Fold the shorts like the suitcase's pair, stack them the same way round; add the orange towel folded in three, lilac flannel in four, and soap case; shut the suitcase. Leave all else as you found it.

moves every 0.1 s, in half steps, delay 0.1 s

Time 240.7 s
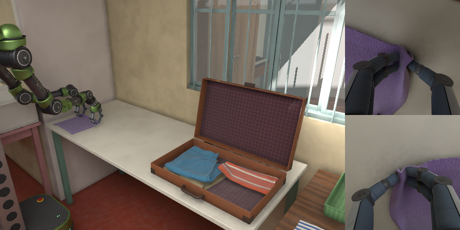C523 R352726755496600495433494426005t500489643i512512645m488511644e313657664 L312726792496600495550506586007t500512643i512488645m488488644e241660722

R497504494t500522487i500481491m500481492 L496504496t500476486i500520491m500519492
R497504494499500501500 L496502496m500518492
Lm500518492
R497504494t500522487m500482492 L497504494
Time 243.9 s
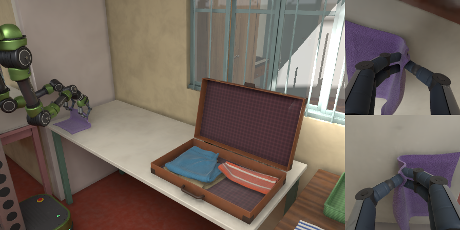C523 R338705739506600508433510427000t500493641i512507644m488507643e301666638 L297705777507599508550490586001t500509642i512491644m488491643e219667701

R476486473504500496500 L476486473504500496500t500476486
R481490479 L480490480
R490496487t500523486 L487496487
R496498493
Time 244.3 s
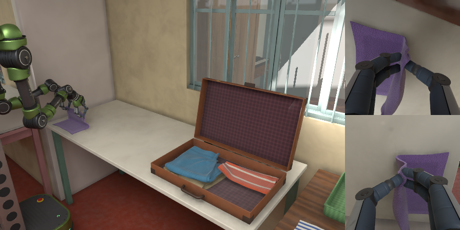C523 R334703735509599510433513427000t500493641i512507644m488507643e300667634 L293703773509599510550487585001t500509642i512491644m488491643e215667697

hold
hold
R499498499501500499500
hold
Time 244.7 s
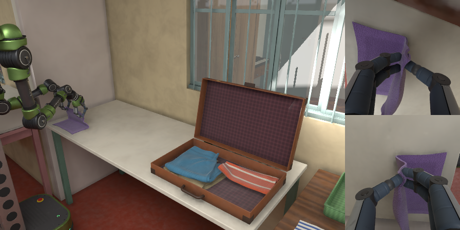C523 R334703735508599510433513427000t500493641i512507644m488507643e299667633 L293703772509599510550487586001t500509642i512491644m488491643e214667697

hold
R496504493 L494502494501500499500
R490508487501500499500 L490506487504500499500
R481514479504500496500 L481512479506500497500
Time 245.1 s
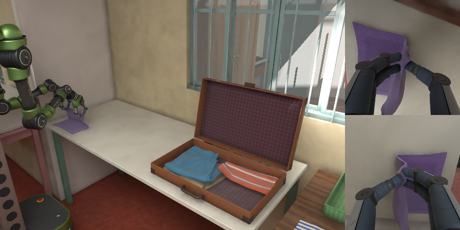C523 R334703734509599510433514427000t500493641i512507644m488507643e299667632 L292703772509599510550487585001t500509642i512491644m488491643e213667696

R477516475506500494500 L476516473507500496500
R474522472507500496500 L473520471507498496500
R474524472507500496500 L473522471506498494500m500518492
R476526473507500496500 L476524473506500494500
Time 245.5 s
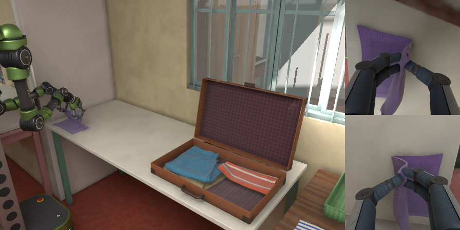C523 R330707730512598514434518427000t500493641i512507644m488507643e298667624 L288707768512598514549482585001t500509642i512491644m488491643e206667690

R476528473506500494500 L476528473506500494500
R478528476506500494500 L477530475507500496500i500519491
R478530476504500496500 L477532475506500497500
R480532478504500496500 L478532476506500497500
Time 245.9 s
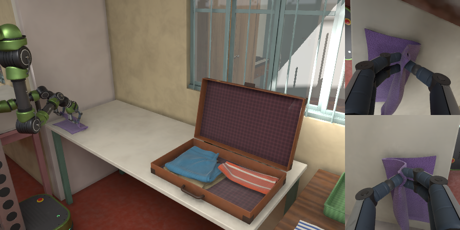C523 R326712726515597517434523428000t500493641i512507644m488507643e297667617 L284712763515597517549478584001t500510642i512491644m488491644e199666685

R481534479506500497500 L478532479504500496500
R481536479506500497500 L480534480504500496500
R483534480 L483534480504500496500
R484528485503500497500 L486530483
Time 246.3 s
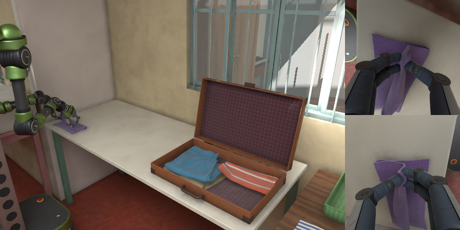C523 R322719722517596520435526429000t500493641i512507644m488507643e297667612 L280719759517596520548474584001t500510642i512491644m488491644e194664681

R489522489503500497500 L488522486
R493514493 L493512493501500499500
hold
hold
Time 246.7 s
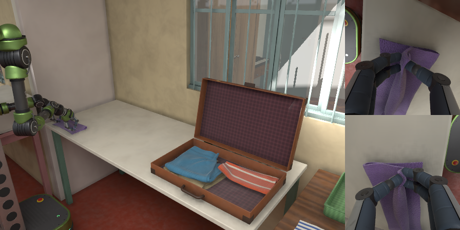C523 R320722721518596521435528429000t500493641i512507644m488507643e297666610 L279722758518596521548473583001t500510642i512491644m488491644e192663680

hold
L499500499
hold
R500498500499500501500t500520489i500485493m500485493 L500500500499500501500t500478488i500517493m500516493
R501498501496500504500t500509496i500494498m500494498 L501500501496500504500t500489496i500508498m500507498
R503498503492500506500t500493502i500508502m500508502 L503498503493502507500t500505502i500494502m500494502
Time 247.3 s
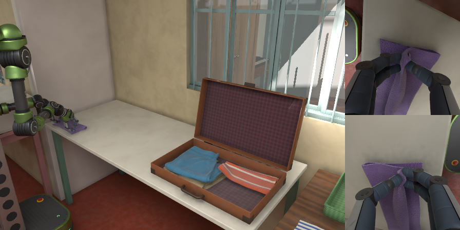C523 R320722721517596520435527429000t500492642i512507644m488507644e297666611 L279722758517596520548474584002t500510643i512491644m488491644e193664681

R503500503490500507500t500487504i500512503m500512503 L504498501492502509500t500511503i500490502m500489503
R500500503489500509500t500484504i500516503m500515503 L504498501492504509500t500514502i500487501m500486502
R500500503490500510500i500511501 L503500500492502509500i500490501m500490501
R499498501492500509500t500493500i500508500m500508500 L501500501490502507500t500507500i500493500m500493500
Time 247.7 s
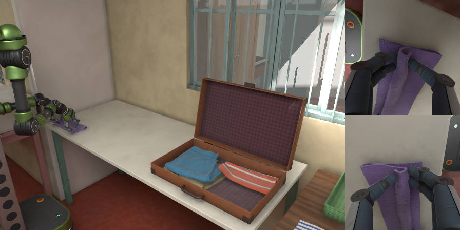C523 R321722722512598514434519427027t500477646i512521647m488521647e297667615 L280722758512598515551481584027t500523645i512479646m488478647e196665683

R500498500490500507500 L500500500489502509500i500496500
R500498500490500507500t500495500i500505500m500505500 L500498500489502509500t500504500i500495500m500495500
R500500500489500509500i500503500 L501498499492502509500
R499500501492500509500 L500500497493502507500m500498500
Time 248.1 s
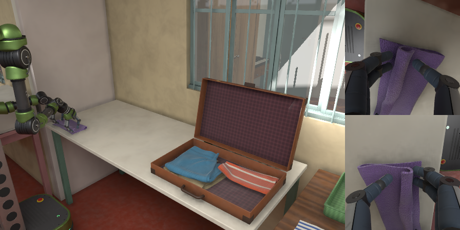C523 R321722722506600507433510426039t500472646i512527647m488527647e297667618 L280722758507599508553490584038t500528645i512473646m488473647e199666685

R497498500493500507500t500499500m500501500 L500500497493502507500t500501500
R494498494 L496500493
R491500489496500501500 L491500489496502504500
R487500485496500501500 L487500482497502503500
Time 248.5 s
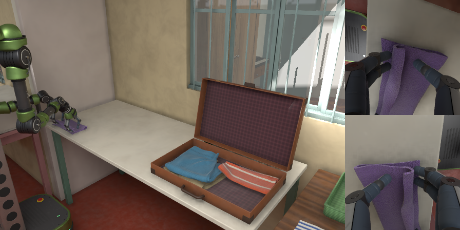C523 R320722721504600504433506426039t500471646i512527647m488528647e297667620 L279722757503600504554494584039t500528645i512472646m488473647e201666686

R483500480497500503500 L483498478497502503500
R481500479497500503500 L481498476497500503500
R480500478497500503500 L480498475497500503500
R480498480497500503500 L480500475497502503500
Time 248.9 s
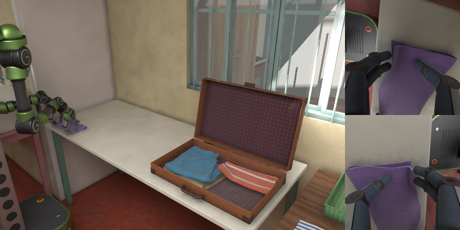C523 R316722717502600502433503426039t500471646i512527647m488528647e297667617 L276722753502600503554497584039t500528645i512472646m488473647e198665684

R481498479497500503500 L480500475
R481500476 L480498478499502501500
R481500476499500501500 L478498476
R478498476 L478498473
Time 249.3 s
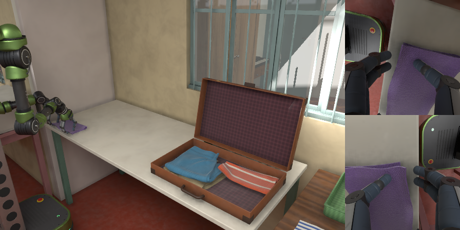C523 R313722714501600501433502426039t500471646i512527647m488528647e297667614 L273722750501600502555498583039t500528645i512472646m488473647e194664681

R480496478 L478498473499500501500
R481496476499500501500 L480498475499502501500
R483496478 L481496476
R486496483499500501500 L484496482497502500500
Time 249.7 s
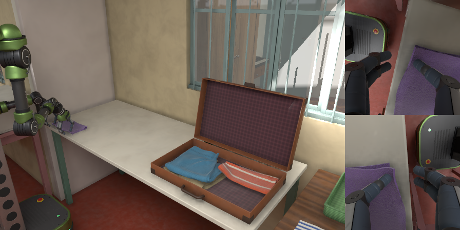C523 R310722710501600501433501426039t500471646i512527647m488528647e298666610 L269722745500600501556499583039t500528645i512472646m488473647e190663679

R490496487 L490494487
R493492493 L493492493
R497486497 L496486496
R500478500 L499478499
